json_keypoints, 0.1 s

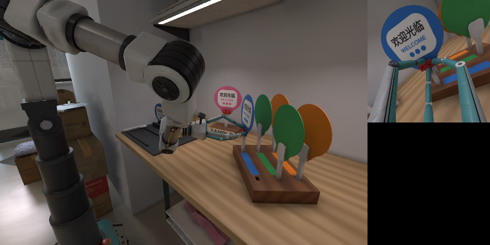R 589 -452 955, 74 -67 -8, -39 -32 -86, 21, tips 0 -17 199, 14 8 199, -15 8 199. Base. Camera 5 -786 1209, 61 73 -31, 76 -65 -4
{"arm": {"points": [500.4, -371.1, 964.6, 596.5, -445.3, 972.8, 580.6, -458.5, 937.6], "thumb": [0.0, -17.1, 199.0], "index": [14.2, 7.6, 199.0], "middle": [-15.1, 8.2, 199.4]}, "base": [0.0, 0.0, 0.000]}

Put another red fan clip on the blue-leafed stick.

{"arm": {"points": [500.1, -370.8, 965.0, 593.3, -447.4, 966.7, 583.3, -455.7, 944.4], "thumb": [-0.5, -7.1, 196.0], "index": [8.2, 3.5, 197.0], "middle": [-3.6, -2.2, 194.4]}}
